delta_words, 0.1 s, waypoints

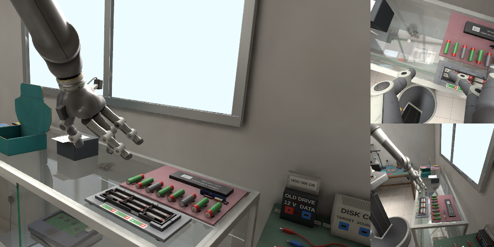R -235 209 684, 15 90 40, 94 -1 -33, 79, tips 0 -53 176, 30 125 157, 0 50 178, -30 125 157. Base. Camera 352, 2 19 98, 100 -8 0

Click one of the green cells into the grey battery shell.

R right 3 down 2 away 1 tipaway 0 close 1i500500500m500500500r500500500 B550498439
